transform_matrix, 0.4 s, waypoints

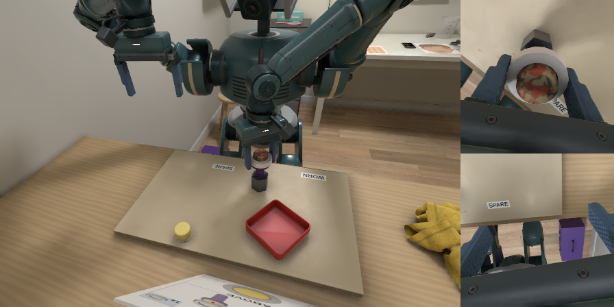R 343 -236 294, 0 0 -100, 0 -100 0, 110. L 357 16 112, 0 1 -100, 47 -88 -1, 58. Base. Camera 836 33 509, -77 -15 -61, -16 99 -5
right matrix: 1.000 0.000 0.001 0.343 0.000 -1.000 0.000 -0.236 0.001 0.000 -1.000 0.294; gripper: 0.110
left matrix: 0.881 0.473 -0.003 0.357 0.473 -0.881 0.006 0.016 0.001 -0.006 -1.000 0.112; gripper: 0.058
base: 0.000 0.000 0.000

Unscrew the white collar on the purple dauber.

right matrix: 1.000 0.000 0.000 0.343 0.000 -1.000 0.000 -0.236 0.000 0.000 -1.000 0.293
left matrix: 0.574 0.819 0.001 0.358 0.819 -0.574 0.002 0.015 0.002 -0.001 -1.000 0.111; gripper: 0.073
base: -0.001 0.000 0.000
